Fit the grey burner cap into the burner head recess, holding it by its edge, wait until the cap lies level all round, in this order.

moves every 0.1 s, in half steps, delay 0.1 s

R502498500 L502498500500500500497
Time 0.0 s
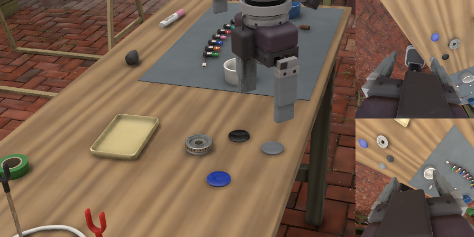C530 R511588514501600500462500592094e554477525 L526597424501600500462500592094e572489434

L505506512
L511518529500502502496
L517532551500504502500
L520544568500504502497
L521554580
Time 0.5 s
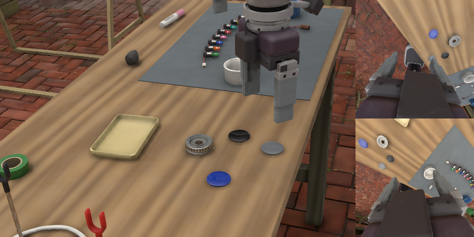C530 R511588514501600501462500592094e554477525 L528604434500600500464500593084e570491440

L524562582500502502496
L524566582500504502500
L523568580500504502496
L523570576500504502500
L523572570500504504497
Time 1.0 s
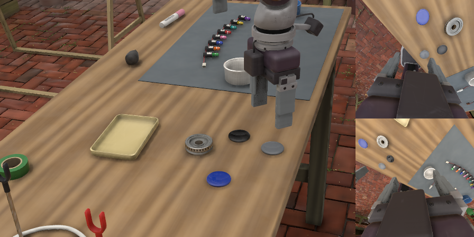C530 R511588514501600500462500592094e554477525 L534622455499600499466501594076e564502454

L517566557
L514560545502504502496
L511544531500504502500
L508530517500504502497
L505516508
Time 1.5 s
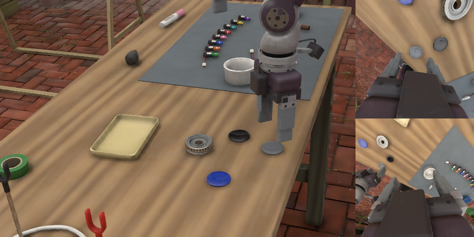C530 R511588514501600500462500592094e554477525 L537637466497600498470501595066e562514463

L502506504
L502500502500500502500
L502500500
hold
hold
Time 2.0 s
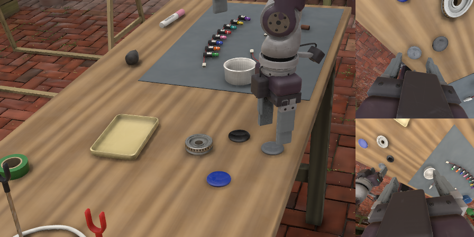C530 R511588514501600500462500592094e554477525 L537638467497600499470500595066e562515463

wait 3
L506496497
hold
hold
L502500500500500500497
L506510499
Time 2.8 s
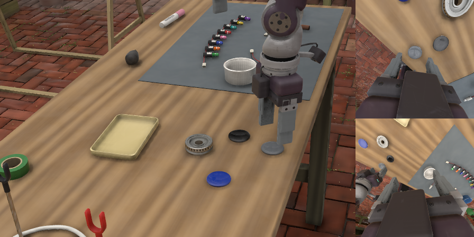C530 R511588514501600500462500592094e554477525 L537637466497600499470500595066e562514463

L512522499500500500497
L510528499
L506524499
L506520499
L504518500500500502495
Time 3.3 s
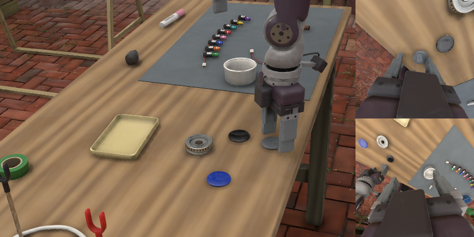C530 R511588514501600500462500592094e554477525 L539644466497600499470500595062e561520463

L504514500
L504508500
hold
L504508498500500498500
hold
